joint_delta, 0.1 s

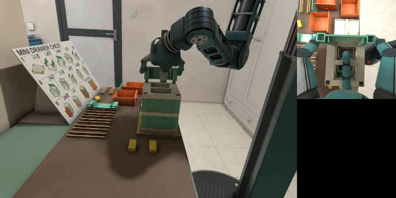R joints -69 10 106 -66 -107 -143, 324 203 180, 22 -50 -84, -96 3 -27, 96, tips 0 -81 152, 65 38 152, 11 -7 130. Torso joints 737. Base. Camera 138 769 345, 35 -86 -38, -92 -40 5

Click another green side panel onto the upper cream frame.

R499498492500504509485t500503501i495497501m500500500 B500500500
